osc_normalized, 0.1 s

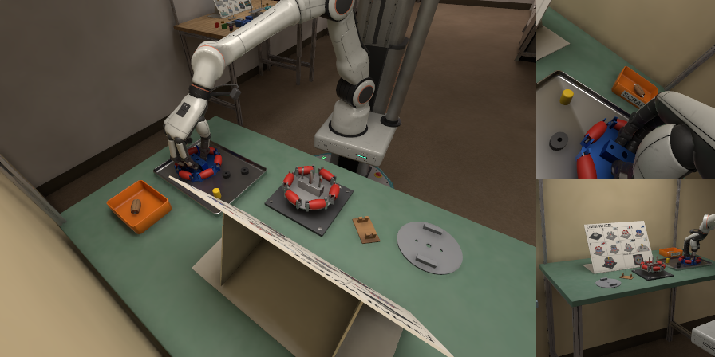R 670 -301 36, 0 0 -100, 98 -21 0, 16, tips 22 48 176, 34 84 178, 9 85 177, -14 57 87, -30 57 78. Camera 1068 231 555, -59 -40 -71, -52 85 -5

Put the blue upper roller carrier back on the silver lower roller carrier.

[-0.001, 0.004, 0.039, 0.000, 0.000, 0.000, 0.98, 0.000, 0.000, 0.000, 0.000, 0.000, 0.000, 0.000, 0.000, 0.000, 0.001, 0.001, -0.008, 0.001, 0.000, -0.006]
